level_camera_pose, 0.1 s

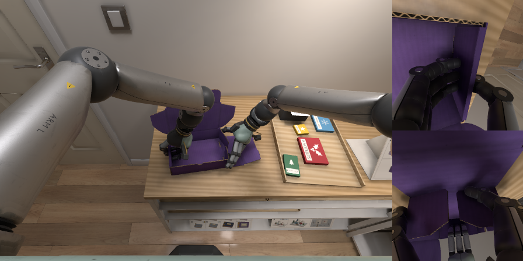R 115 674 420, -57 80 -18, 20 -8 -98, 126, tips 0 -90 136, 23 20 147, 0 85 139, -23 90 136. L -97 663 392, -35 94 -5, -92 -35 -15, 4, tips 0 18 144, 23 -4 142, 0 -4 141, -23 -4 142. Base. Head 0 53. Camera 1506, 0 79 61, 100 0 0
R529669355443580482520492402126t500500500i500500500m500500500r500500500 L476666348465594495408465485004t500500500i500500500m500500500r500500500 B500500500 E500500

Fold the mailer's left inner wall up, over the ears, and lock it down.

R529671355443580483520494402126t500503502i500493501m500500501r500499501 L476670348465593494408464486000t500468482i500508497m500509497r500509497 E501500
